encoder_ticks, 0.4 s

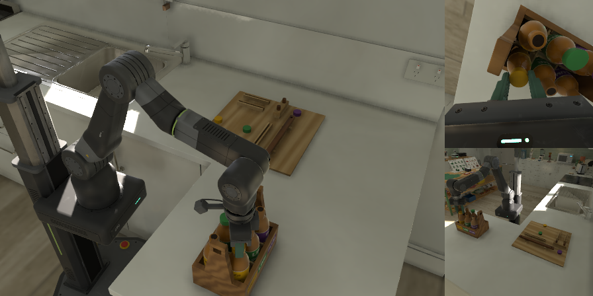R joints 9 40 60 0 79 -34, 630 -154 1082, 1 0 -100, -43 90 -1, 32. Torso joints 476. Camera 827 -724 1924, -29 70 -65, 92 39 0
2147,2503,2733,2047,2946,1659,32,476

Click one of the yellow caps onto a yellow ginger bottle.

2148,2496,2719,2048,2974,1658,0,475
